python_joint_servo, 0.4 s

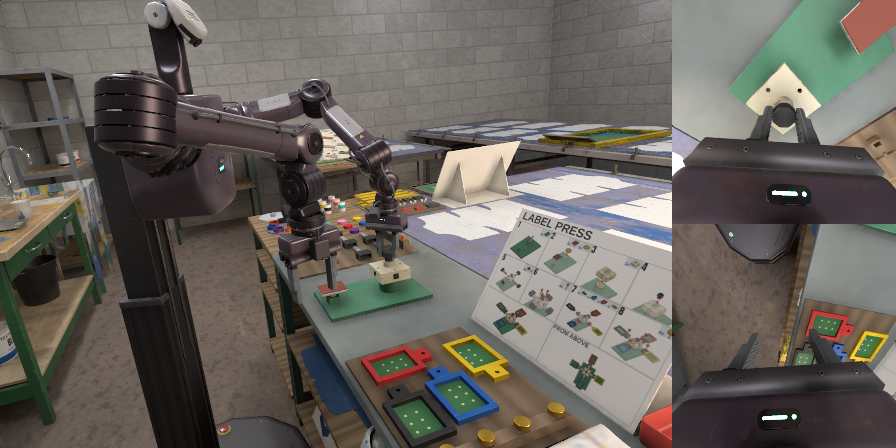R joints 127 70 -135 130 -75 3 -159, 354 -291 210, 0 0 -100, 82 57 0, 70. L joints 103 11 -132 80 -52 19 -140, 537 87 125, 0 0 -100, -86 51 0, 32. Torso joints 811. Base. Camera 428 -1051 575, -3 96 -29, 100 0 -9
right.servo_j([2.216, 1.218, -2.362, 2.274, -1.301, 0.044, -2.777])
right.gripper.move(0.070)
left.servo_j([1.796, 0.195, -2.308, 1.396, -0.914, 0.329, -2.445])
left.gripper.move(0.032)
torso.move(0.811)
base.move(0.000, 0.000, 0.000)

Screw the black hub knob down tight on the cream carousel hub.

right.servo_j([2.218, 1.222, -2.363, 2.277, -1.303, 0.042, -2.778])
left.servo_j([1.804, 0.196, -2.308, 1.406, -0.917, 0.329, -2.450])
left.gripper.move(0.042)
